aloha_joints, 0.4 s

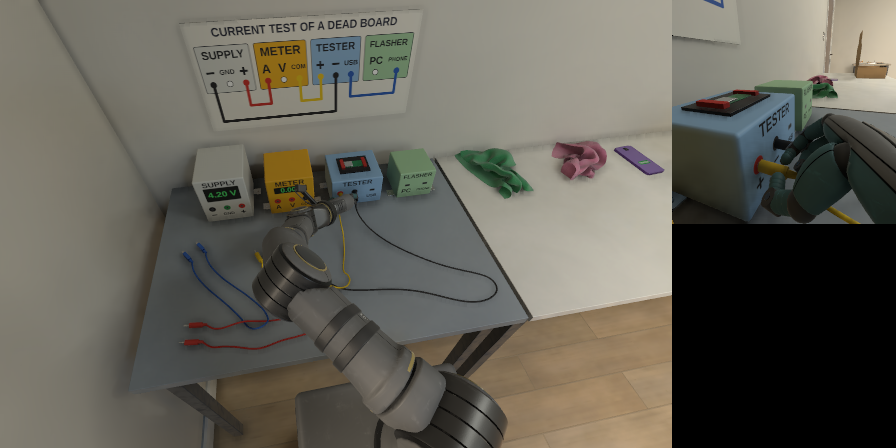R joints -44 73 -43 76 132 -33 -3, 670 6 46, 76 -12 -64, -1 -99 17, 5, tips 14 27 90, 15 51 91, 5 37 62. Torso joints 537. Base. Camera 16 145 706, 65 -12 -75, -18 -98 0
[-0.763, 1.274, -0.753, 1.327, 2.305, -0.580, -0.048, 0.06, 0.014, 0.027, 0.090, 0.015, 0.051, 0.091, 0.005, 0.037, 0.062, 0.537, 0.000, 0.000, 0.000]

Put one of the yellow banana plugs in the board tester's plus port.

[-0.759, 1.279, -0.752, 1.321, 2.306, -0.581, -0.047, 0.01, 0.015, 0.029, 0.089, 0.016, 0.046, 0.090, 0.005, 0.037, 0.062, 0.537, 0.000, 0.000, 0.000]
